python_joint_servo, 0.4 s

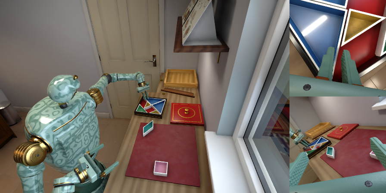R joints 22 31 0 144 -116 71 -24, 398 -102 259, 40 91 -7, 89 -40 -20, 110. L joints 109 114 -105 83 -95 87 -100, 288 656 59, 36 -24 -90, -63 -77 -4, 14. Torso joints 289. Base. Camera 778 -472 903, -34 76 -56, 93 36 -7
right.servo_j([0.376, 0.540, 0.004, 2.505, -2.026, 1.240, -0.413])
right.gripper.move(0.110)
left.servo_j([1.911, 1.991, -1.841, 1.457, -1.654, 1.513, -1.747])
left.gripper.move(0.014)
torso.move(0.289)
base.move(0.000, 0.000, 0.000)

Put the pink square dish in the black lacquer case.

right.servo_j([0.375, 0.541, 0.003, 2.505, -2.027, 1.238, -0.412])
left.servo_j([1.882, 2.014, -1.743, 1.771, -1.759, 1.462, -1.309])
left.gripper.move(0.030)
